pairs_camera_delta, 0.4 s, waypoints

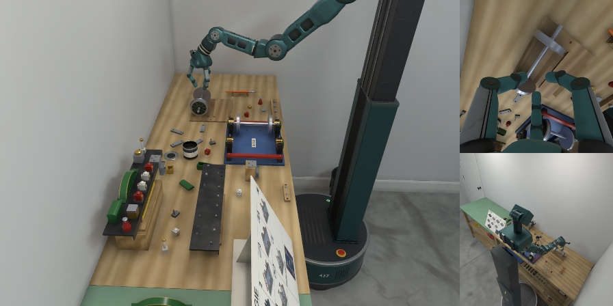R -131 -318 1686, -3 81 58, 100 2 3, 37, tips 0 -27 152, 23 13 153, -23 14 152. Base. Camera 854, 1 -81 -58

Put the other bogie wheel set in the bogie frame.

position x=-2 y=+68 z=+49 rotation rx=-0.1 ry=+3.2 rz=+0.8 grip=+1 thumb thumb_x=+0 thumb_y=+0 thumb_z=+0 index index_x=+0 index_y=+0 index_z=+0 middle middle_x=+0 middle_y=+0 middle_z=+0 | base forward=+0 left=+0 turn_left=+0.0
